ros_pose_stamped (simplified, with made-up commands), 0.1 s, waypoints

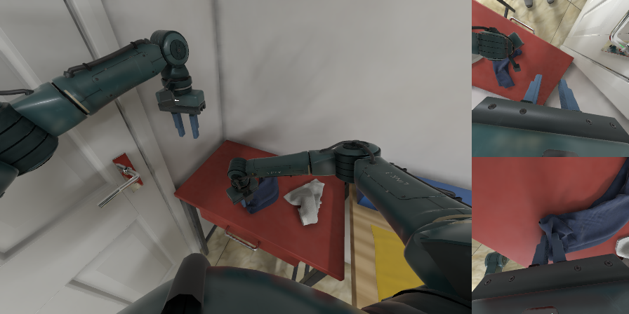R 463 -138 818, 5 -16 -99, 34 -93 17, 9. L 538 28 1124, 0 0 -100, 43 90 0, 34. Base. Camera 111 -19 1379, 74 -17 -65, -22 -98 0
right_pose: {position: {x: 0.4634, y: -0.1380, z: 0.8183}, orientation: {x: 0.981, y: 0.172, z: 0.010, w: 0.084}}
right_gripper: {position: 0.0093}
left_pose: {position: {x: 0.5384, y: 0.0280, z: 1.1243}, orientation: {x: -0.218, y: -0.976, z: 0.000, w: 0.002}}
left_gripper: {position: 0.0343}
base: {forward: 0.0000, left: 0.0000, turn_left: 0.000}

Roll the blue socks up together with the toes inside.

right_pose: {position: {x: 0.4608, y: -0.1371, z: 0.8149}, orientation: {x: 0.982, y: 0.173, z: 0.011, w: 0.080}}
right_gripper: {position: 0.0005}
left_pose: {position: {x: 0.5388, y: 0.0282, z: 1.1244}, orientation: {x: -0.218, y: -0.976, z: 0.000, w: 0.002}}
base: {forward: 0.0004, left: 0.0001, turn_left: 0.001}
